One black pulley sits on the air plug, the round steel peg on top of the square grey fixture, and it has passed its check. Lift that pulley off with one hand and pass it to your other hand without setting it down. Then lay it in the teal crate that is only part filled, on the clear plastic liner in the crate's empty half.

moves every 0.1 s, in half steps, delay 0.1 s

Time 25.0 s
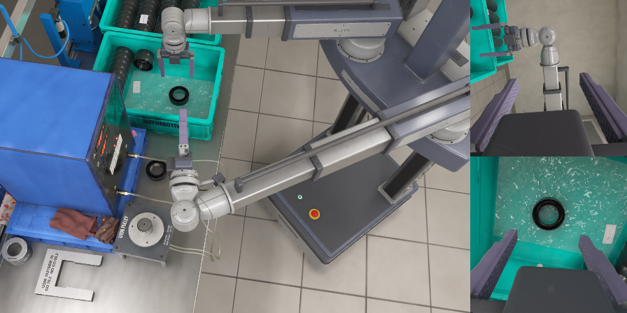C563 R470815477500600500400500498080e495752479 L482752399493500600500400500080e509752347

hold
hold
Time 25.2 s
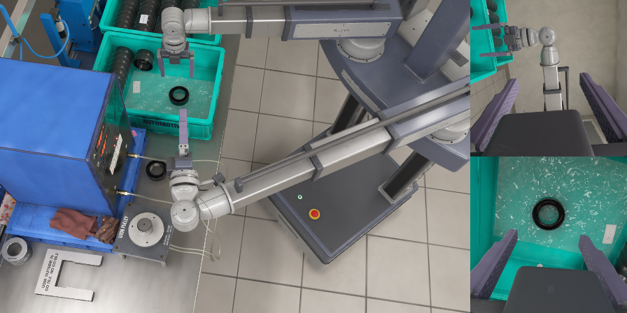C563 R470815477500600500400500498080e495752479 L482752399493500600500400500080e509752347

done
